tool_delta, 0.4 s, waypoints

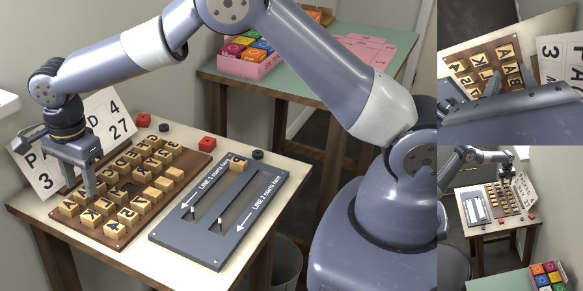R -276 558 672, 0 100 0, -86 0 51, 44. Base. Camera 607, -1 57 82, 100 1 0

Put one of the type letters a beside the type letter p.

R501501518 B500500500
